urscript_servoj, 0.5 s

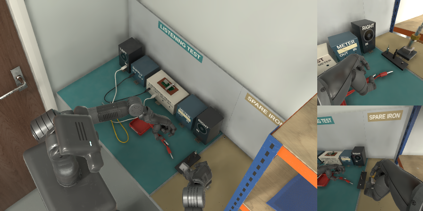R joints 31 39 -44 123 36 -60 73, 426 -47 993, 0 64 -77, 100 0 0, 10, tips 18 29 107, 18 65 108, 6 43 74, -10 40 66, -22 39 60. L joints 13 32 -19 93 60 -53 12, 467 182 840, -8 -53 -84, -99 16 0, 11, tips 18 -29 106, 18 -66 107, 7 -44 74, -10 -40 66, -21 -40 59. Torso joints 378. Base. Camera -63 -465 2311, 34 46 -82, 85 -53 5
servoj([0.5355, 0.6890, -0.7739, 2.1456, 0.6353, -1.0535, 1.2819]) # right
rq_move(228) # right
set_thumb([0.018, 0.029, 0.107]) # right
set_index([0.018, 0.065, 0.108]) # right
set_middle([0.006, 0.043, 0.074]) # right
set_ring([-0.010, 0.040, 0.066]) # right
set_little([-0.022, 0.039, 0.060]) # right
servoj([0.2192, 0.5663, -0.3283, 1.6213, 1.0391, -0.9178, 0.2080]) # left
rq_move(227) # left
set_thumb([0.018, -0.029, 0.106]) # left
set_index([0.018, -0.066, 0.107]) # left
set_middle([0.007, -0.044, 0.074]) # left
set_ring([-0.010, -0.040, 0.066]) # left
set_little([-0.021, -0.040, 0.059]) # left
set_torso([0.378])
set_base([0.000, 0.000, 0.0000])

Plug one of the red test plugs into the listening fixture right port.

rq_move(227) # right
set_thumb([0.018, 0.028, 0.106]) # right
set_middle([0.006, 0.043, 0.075]) # right
set_ring([-0.010, 0.041, 0.066]) # right
set_little([-0.021, 0.039, 0.060]) # right
servoj([0.2193, 0.4793, -0.4130, 1.6025, 0.8512, -0.8832, 0.2584]) # left
rq_move(225) # left
set_thumb([0.017, -0.028, 0.106]) # left
set_index([0.017, -0.066, 0.107]) # left
set_base([0.000, 0.000, 0.0001])
